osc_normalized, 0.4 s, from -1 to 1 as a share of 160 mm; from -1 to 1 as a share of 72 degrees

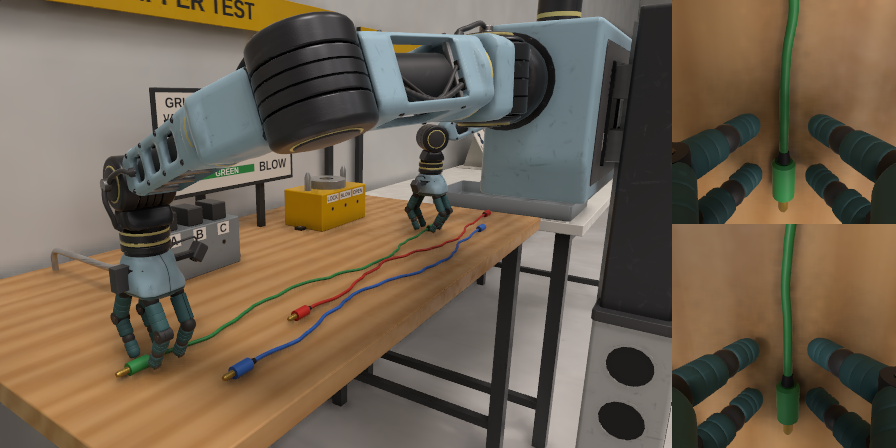R 396 -325 23, 0 -1 -100, 100 0 0, 29, tips 19 -23 131, 19 22 131, -19 22 131, -19 -22 131. L 401 483 22, 0 0 -100, -100 0 0, 29, tips 19 22 131, 19 -23 131, -19 -23 131, -19 23 131. Base. Camera -142 835 342, 56 -79 -25, -81 -58 0

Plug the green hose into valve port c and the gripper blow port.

[0.003, -0.032, -0.043, 0.000, 0.000, 0.000, 0.48, 0.000, 0.000, 0.000, 0.000, 0.000, 0.000, 0.000, 0.000, 0.000, 0.000, 0.000, 0.000, 0.000, 0.030, -0.041, 0.000, 0.000, 0.000, 0.48, 0.000, 0.000, 0.000, 0.000, 0.000, 0.000, 0.000, 0.000, 0.000, 0.000, 0.000, 0.000, 0.000, 0.000, 0.000]
